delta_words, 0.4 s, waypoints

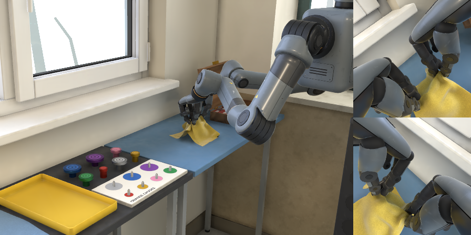R 113 539 1740, -8 99 -13, -97 -5 24, 0, tips 16 40 123, 24 53 126, 6 46 122, -14 43 56. L 77 537 1672, 7 99 14, 68 6 -73, 0, tips 16 -38 124, 24 -51 125, 6 -51 123, -14 -43 57. Base. Camera 618, 1 30 95, 100 -3 0

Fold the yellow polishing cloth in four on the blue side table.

R left 11 up 65 away 27 cw 1t503519493i499485494m500496498r500500500 L left 10 up 66 away 29 cw 1t508459477i498524488m500516489r500500500 B500500500
